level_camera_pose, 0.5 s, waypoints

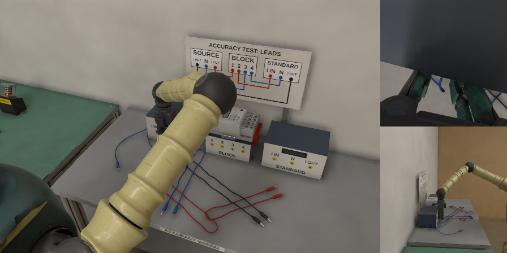R -135 907 1098, -1 100 -1, 92 0 -38, 35. Base. Camera 975, -2 61 79, 100 4 0
R466727524499600499592500462035 B500500500

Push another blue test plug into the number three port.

R462719521499600499599500485035
